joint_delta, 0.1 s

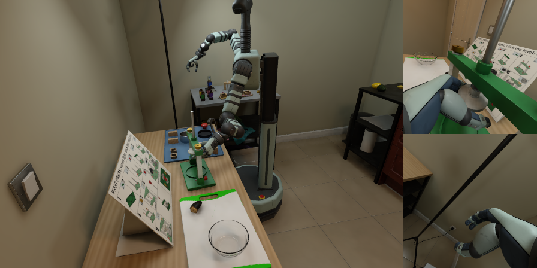R joints 159 58 40 126 52 -3 -32, 469 -232 1152, 5 10 -99, 98 16 7, 40, tips 12 13 104, 20 66 105, 6 66 105, -8 34 55. L joints 21 21 -76 89 63 50 -104, 297 717 966, 90 8 -43, 10 -99 4, 48, tips 13 2 104, 13 -80 106, 5 -38 74, -8 -34 55. Torso joints 796. Base. Camera 77 1620 1529, 17 -88 -45, -99 -16 -7

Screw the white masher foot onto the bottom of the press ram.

R506511496505503501494499t500500500i500500500m500501500r500500500 L418604545366665406594491t500490501i500506501m501501488r500500499 T501 B500500500
